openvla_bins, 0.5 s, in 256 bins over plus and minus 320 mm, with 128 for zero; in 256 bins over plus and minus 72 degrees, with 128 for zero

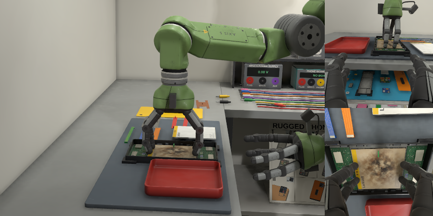R 24 90 1118, -1 97 22, 100 3 -7, 87, tips 18 -50 147, 18 53 146, -18 52 146, -18 -53 146. L 201 106 1064, -99 13 10, 7 -23 97, 126, tips 18 74 147, 18 -74 147, -18 -74 146, -18 74 147. Base. Camera 379, 1 -97 -24

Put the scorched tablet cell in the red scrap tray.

128 123 127 128 128 128 145 128 125 129 128 132 130 128 132 130 128 125 130 128 128 128 128 128 128 255 128 128 128 128 128 128 128 128 128 128 128 128 128 128 128
